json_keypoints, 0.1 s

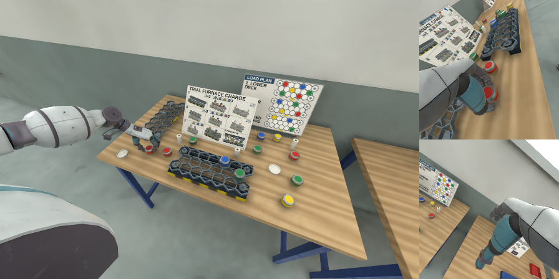R 565 -635 619, 0 0 -100, 100 0 0, 119, tips 21 -14 152, 30 130 154, 6 130 155. L 531 539 35, 0 0 -100, -50 87 0, 41, tips 21 -27 153, 34 -89 155, 8 -90 154. Base. Head 20 46. Camera 135 27 676, 65 24 -72, 34 -94 0
{"right": {"points": [565.8, -635.2, 739.5, 495.9, -634.9, 619.7, 634.9, -634.7, 619.3], "thumb": [21.3, -13.6, 151.9], "index": [30.0, 129.6, 153.6], "middle": [5.7, 130.3, 154.5]}, "left": {"points": [531.4, 538.6, 155.3, 515.9, 565.3, 35.3, 546.5, 512.0, 35.3], "thumb": [21.4, -27.3, 152.9], "index": [34.0, -88.7, 154.6], "middle": [8.5, -89.6, 154.0]}, "base": [0.0, 0.0, 0.000], "head": [0.347, 0.803]}

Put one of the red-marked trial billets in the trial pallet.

{"right": {"points": [565.4, -635.2, 739.5, 495.9, -635.0, 619.5, 634.9, -634.8, 619.4], "thumb": [21.2, -13.5, 151.9]}, "left": {"points": [531.4, 538.5, 165.3, 519.6, 558.8, 45.3, 542.8, 518.5, 45.3], "thumb": [23.4, -51.3, 146.9], "index": [32.0, -74.6, 151.7], "middle": [8.1, -78.7, 151.1]}, "base": [-0.1, 0.0, 0.000]}
